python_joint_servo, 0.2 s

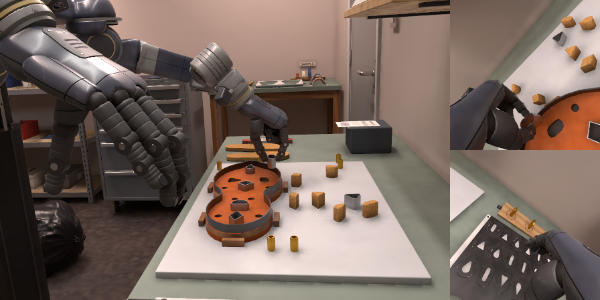R joints 85 69 -48 102 71 -97 2, 418 -443 215, 0 0 -100, 100 0 0, 96, tips 15 -12 123, 21 106 124, 4 106 125, -13 107 122, -28 104 102. L joints 35 73 -88 107 35 -96 68, 497 142 80, -1 19 -98, -99 -11 -1, 5, tips 15 -33 124, 16 -62 126, 7 -44 64, -10 -41 57, -22 -41 52. Torso joints 572. Base. Camera 593 -780 331, -20 95 -24, 98 20 -6
right.servo_j([1.482, 1.205, -0.837, 1.788, 1.245, -1.685, 0.033])
right.gripper.move(0.096)
right.move_thumb(0.015, -0.012, 0.123)
right.move_index(0.021, 0.106, 0.124)
right.move_middle(0.004, 0.106, 0.125)
right.move_ring(-0.013, 0.107, 0.122)
right.move_little(-0.028, 0.104, 0.102)
left.servo_j([0.618, 1.267, -1.531, 1.875, 0.604, -1.680, 1.195])
left.gripper.move(0.005)
left.move_thumb(0.015, -0.033, 0.124)
left.move_index(0.016, -0.062, 0.126)
left.move_middle(0.007, -0.044, 0.064)
left.move_ring(-0.010, -0.041, 0.057)
left.move_little(-0.022, -0.041, 0.052)
torso.move(0.572)
base.move(0.000, 0.000, 0.000)

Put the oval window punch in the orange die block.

right.servo_j([1.483, 1.202, -0.838, 1.791, 1.244, -1.684, 0.033])
left.servo_j([0.512, 1.234, -1.538, 1.843, 0.580, -1.795, 1.348])
left.gripper.move(0.000)
left.move_thumb(0.016, -0.045, 0.121)
left.move_index(0.017, -0.051, 0.122)
left.move_middle(0.007, -0.045, 0.063)
left.move_little(-0.021, -0.041, 0.051)
